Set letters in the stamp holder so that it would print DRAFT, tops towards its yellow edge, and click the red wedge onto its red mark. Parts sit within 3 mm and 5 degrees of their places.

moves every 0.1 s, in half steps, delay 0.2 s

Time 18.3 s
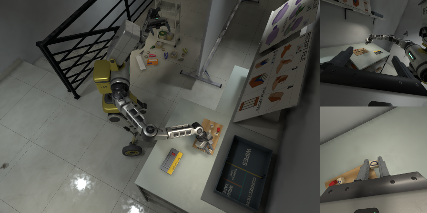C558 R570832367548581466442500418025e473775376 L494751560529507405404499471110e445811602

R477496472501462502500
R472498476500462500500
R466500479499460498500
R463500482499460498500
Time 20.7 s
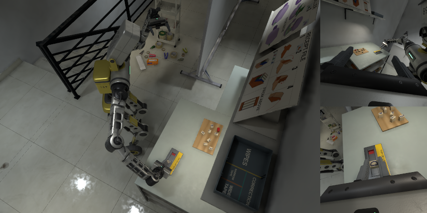C558 R501836356543561566585499447024e429769360 L494751560529507405404499471110e445811602

hold
hold
R500518500501498502500
R500536500
R503538501
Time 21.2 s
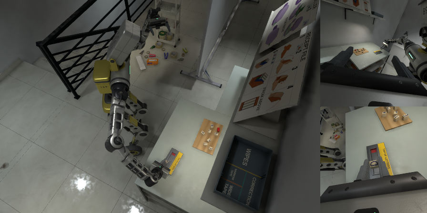C558 R500837356542561567585499447024e430769360 L494751560529507405404499471110e445811602

R500530500499500503500
R500524500
R500522500
R500520500
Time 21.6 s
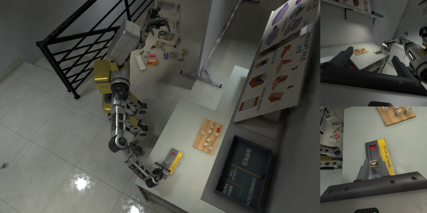C558 R500845356540562567586501448024e434772361 L494751560529507405404499471110e445811602

R500518500
R499518498
R499516498
R499510496
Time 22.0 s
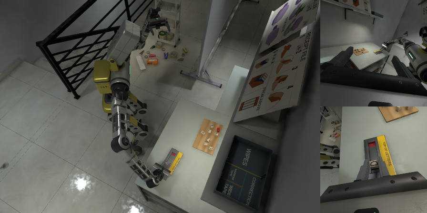C558 R500849356540562567585501448024e437773361 L494751560529507405404499471110e445811602

R496506495
hold
hold
R499502498500500500511
